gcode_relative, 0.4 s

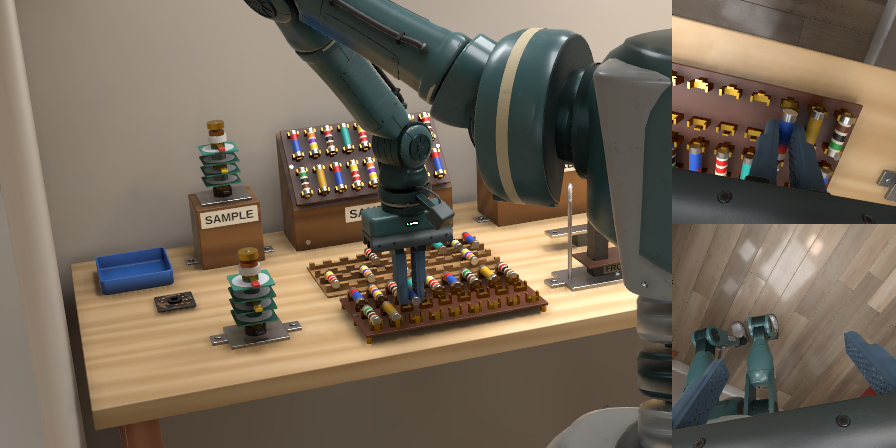R 306 -294 289, 0 0 -100, 0 -100 0, 110. L 215 453 48, 0 -1 -100, -71 71 0, 11. Base. Camera -1017 -179 648, 81 48 -34, 49 -87 -7

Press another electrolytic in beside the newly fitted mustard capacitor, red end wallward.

T2 G91 G1 X-1.0 Y-0.6 Z-12.5 A0.0 B0.0 C0.0 S0.0
